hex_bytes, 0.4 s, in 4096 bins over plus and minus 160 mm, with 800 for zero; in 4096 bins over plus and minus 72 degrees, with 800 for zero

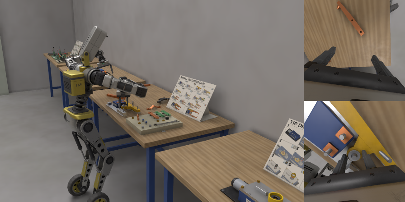R -231 763 2306, 0 100 2, 100 0 1, 46. L -439 605 2787, 26 97 -2, -97 26 0, 110. Base. Camera 1664, 0 30 95, 100 0 0

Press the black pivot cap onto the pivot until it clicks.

8027FF6E2800800800959800800800800800800000800800800
